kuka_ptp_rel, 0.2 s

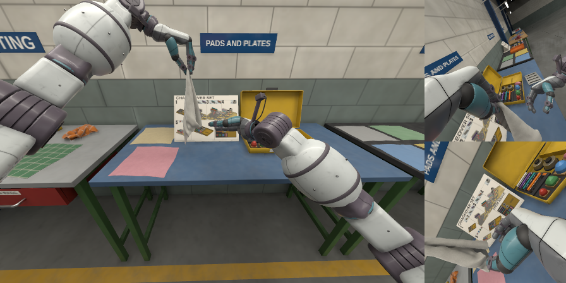R joints 84 36 -38 116 40 -60 128, 827 -17 1071, 36 92 -15, 84 -39 -38, 47, tips 21 25 153, 30 92 155, 6 92 154. L joints 131 26 -51 56 103 -85 -29, 905 99 1276, 4 -27 -96, -40 88 -26, 0, tips 20 -52 153, 34 -61 155, 7 -61 155. Torso joints 325. Base. Camera 257 0 1301, 88 0 -48, 0 -100 0

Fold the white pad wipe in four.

R: GRIP(47.4)
